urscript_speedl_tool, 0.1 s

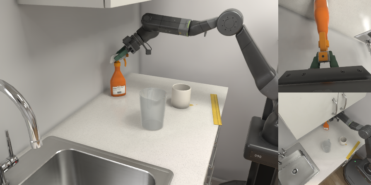R -113 351 1186, -77 59 -23, 29 0 -96, 24. Camera 558, 0 42 91, 100 0 0

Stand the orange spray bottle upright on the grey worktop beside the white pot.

speedl(in_tool([-0.051, -0.002, -0.048, 0.00, 0.00, 0.00]), a=5)
rq_move(216)
